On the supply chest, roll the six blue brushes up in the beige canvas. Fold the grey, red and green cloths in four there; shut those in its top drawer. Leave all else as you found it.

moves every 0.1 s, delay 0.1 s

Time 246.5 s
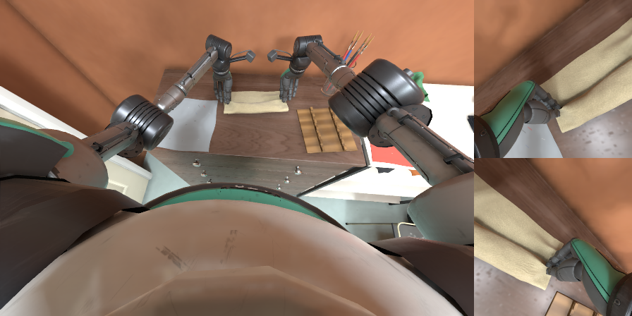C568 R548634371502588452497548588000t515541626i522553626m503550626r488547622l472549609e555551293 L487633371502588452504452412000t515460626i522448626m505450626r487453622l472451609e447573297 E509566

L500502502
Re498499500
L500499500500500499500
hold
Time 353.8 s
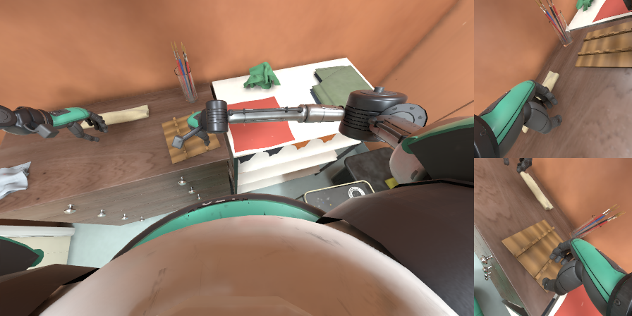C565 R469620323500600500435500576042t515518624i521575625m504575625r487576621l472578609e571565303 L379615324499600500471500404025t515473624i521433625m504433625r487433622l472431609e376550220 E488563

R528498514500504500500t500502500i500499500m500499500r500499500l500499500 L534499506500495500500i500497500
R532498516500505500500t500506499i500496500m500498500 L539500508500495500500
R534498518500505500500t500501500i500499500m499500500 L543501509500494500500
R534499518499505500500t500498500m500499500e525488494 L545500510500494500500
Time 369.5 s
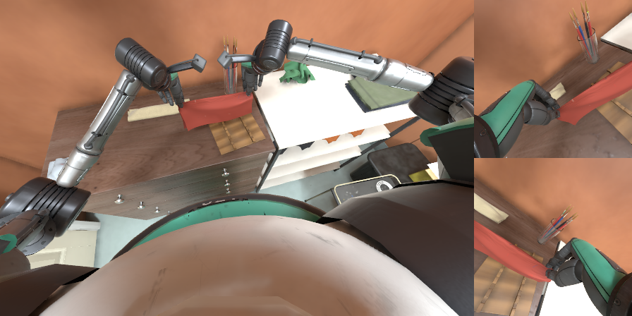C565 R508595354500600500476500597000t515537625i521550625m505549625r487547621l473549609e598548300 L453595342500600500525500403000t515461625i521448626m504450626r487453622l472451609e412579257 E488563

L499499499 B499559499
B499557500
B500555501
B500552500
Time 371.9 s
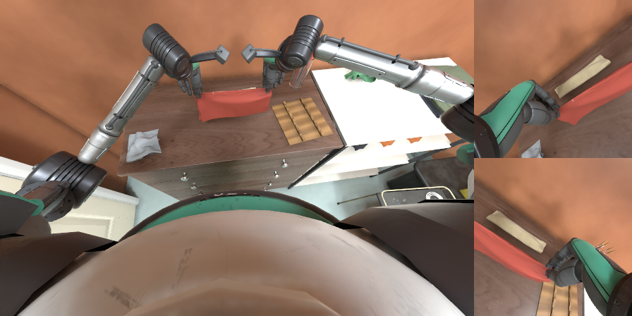C567 R529595352500600500492500600000t515537625i521550625m505549625r487547621l473549609e605547284 L472594349500600500508500400000t515461625i521448626m504450626r487453622l472451609e414579272 E498565

hold
hold
hold
hold
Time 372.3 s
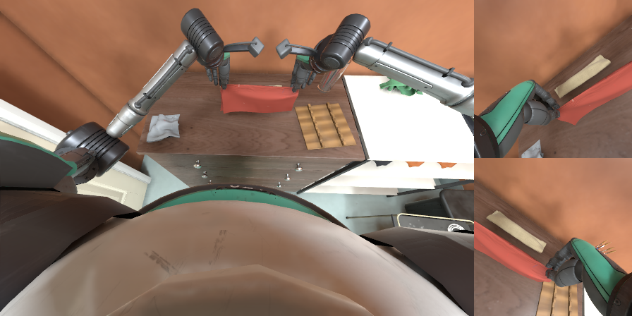C568 R545594347500600500506500600000t515537625i521550625m505549625r487547621l473549609e611547269 L488594352500600500495500400000t515461625i521448626m504450626r487453622l472451609e421578283 E506566

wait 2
R500502502 L500502502
R501505504 L501505504
R501507505 L501507505
R501508506 L501508506
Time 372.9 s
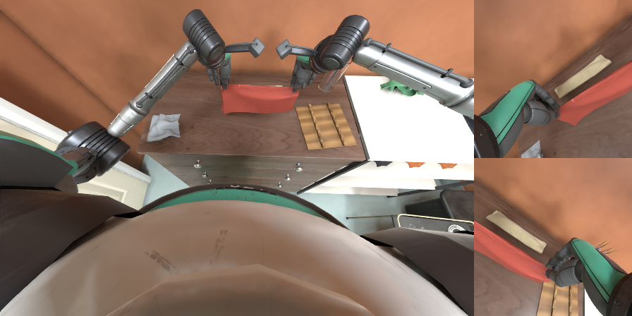C568 R545595348500600500506500600000t515537625i521550625m505549625r487547621l473549609e611547269 L489595353500600499494499400000t515461625i521448626m504450626r487453622l472451609e421578284 E506566

R500510506 L500510506
R500511505 L500512505
R500513502 L500513502
R501514501 L500514500
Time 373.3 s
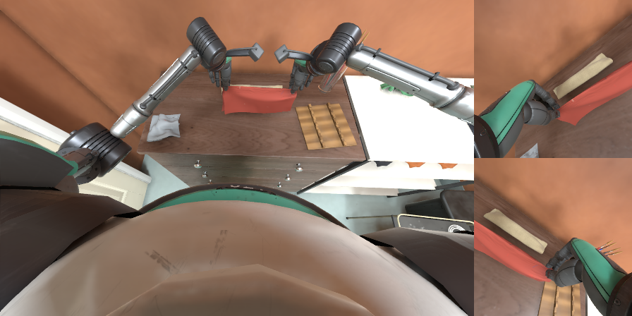C568 R545600351500600500506500600000t515537625i521550625m505549625r487547621l473549609e610549270 L489599355500600499494499400000t515461625i521448626m504450626r487453622l472451609e422579283 E506566

R500515500 L500515500
R500515498 L500514499501500500500
R500513495502500500500 L500513495502500500500
R500511491503500500500 L499511490503500500500
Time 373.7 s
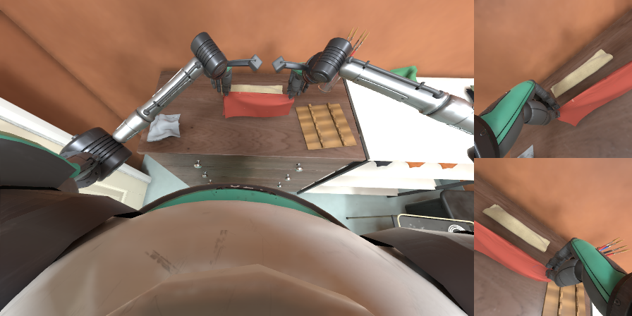C568 R545606351500600500506500600000t515537625i521550625m505549625r487547621l473549609e609551270 L489606355500600500494500400000t515461625i521448626m504450626r487453622l472451609e421581281 E506566

R499510487503500500500 L499510487503500500500
R499509485503500500500 L499510485503500500500
R499509485503500500500 L499509485
R499509486503500500500 L499508486503500500500
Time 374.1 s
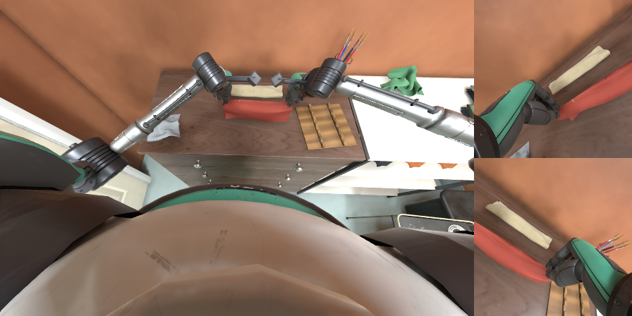C568 R545611346500600504506496600000t515537625i521550625m505549625r487547621l473549609e611553266 L489610350500600504494504400000t515461625i521448626m504450626r487453622l472451609e418583276 E506566

R499509487502500500500 L499508487503500499500
R499509486502500500500 L499509486503500499500
R499509486503500499500e504500493 L498509486503500500500
R499509486503500499500 L499509487503500500500
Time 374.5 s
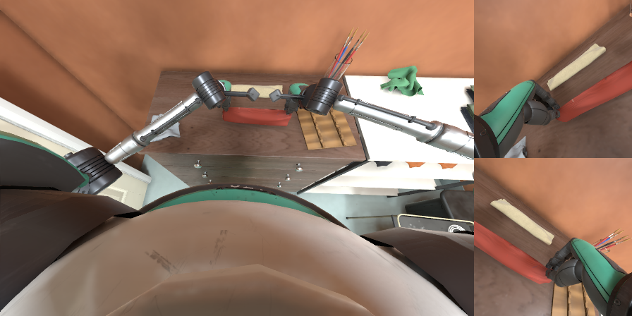C568 R545615340500600508506492599000t515537625i521550625m505549625r487547621l473549609e613555262 L488614344501600509494509401000t515461625i521448626m504450626r487453622l472451609e415585270 E506566

R499509487503500500500 L499509488503500500500
R500510487503500500500 L499510487503500500500
R500511488503500500500 L499510487503500500500
R499510488504500500500 L499510487503500500500e493501491
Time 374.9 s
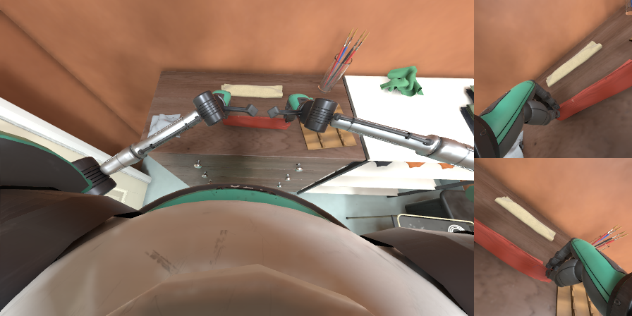C568 R545619334501599513506487599000t515537625i521550625m505549625r487547621l473549609e614556258 L488619339501599513494513401000t515461625i521448626m504450626r487453622l472451609e412586265 E506566

R499510488504500500500 L499510488503500500500e493500491
R499511488503500500500 L499511488504500499500e494501489
R499511487503500500500 L499510488504500499500
R500511487503500499500 L499511487503500500500
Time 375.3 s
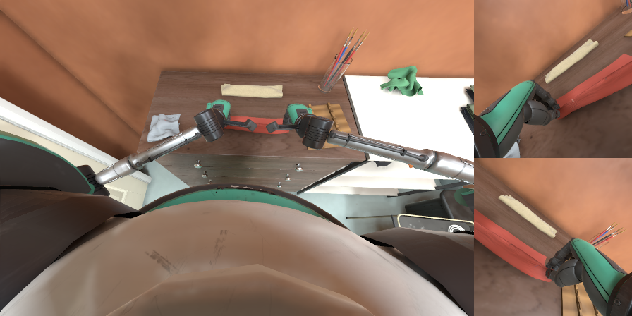C568 R544624330501598519506481598000t515537625i521550625m505549625r487547621l473549609e615558255 L488623334501598519494519402000t515461625i521448626m504450626r487453622l472451609e409586261 E506566

R500510488504500499500 L499510488504500500500
R499511488504500500500 L499510488504500500500
R499511487504500500500 L499511488504500500500
R499510488505500500500 L499511488505499500500
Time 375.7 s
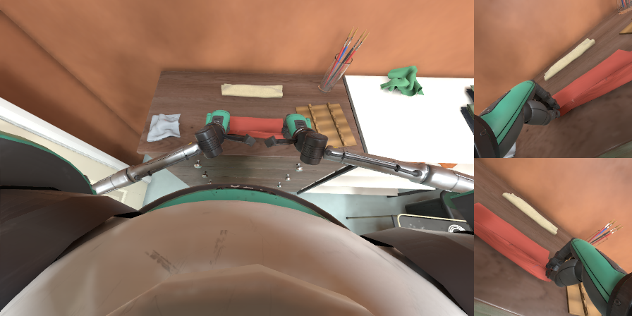C568 R544628324501597524506476597000t515537625i521550625m505549625r487547621l473549609e615561251 L487628329501597524494524403000t515461625i521448626m504450626r487453622l472451609e407587255 E506566

R499510489505500500500 L499510488505499500500
R499509489504500499500 L499508489504500499500
R499508490503500499500 L499507490503500499500
R500506491503500500500 L499506491503500500500
